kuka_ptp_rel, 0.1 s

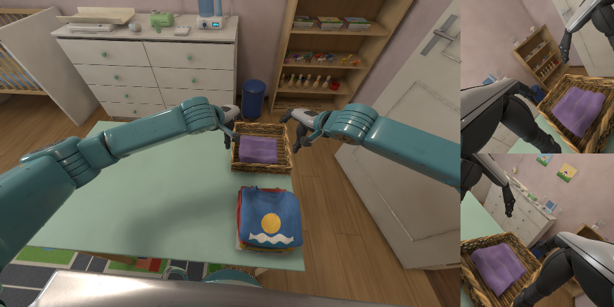R joints 68 48 -74 108 37 -51 54, 559 -152 953, 17 16 -97, 94 28 21, 96, tips 15 -12 123, 21 106 124, 4 106 125. L joints 65 26 -70 102 26 -66 58, 558 30 953, 17 -16 -97, -94 28 -21, 96, tips 15 13 123, 21 -106 124, 4 -106 125. Torso joints 326. Base. Camera 137 6 1374, 61 5 -79, 9 -100 0

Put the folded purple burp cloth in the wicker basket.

R: PTP_REL {A1 0.18, A2 1.51, A3 0.42, A4 1.97, A5 0.25, A6 -0.52, A7 0.06}
L: PTP_REL {A1 0.16, A2 1.54, A3 0.59, A4 2.46, A5 0.47, A6 -1.48, A7 0.25}
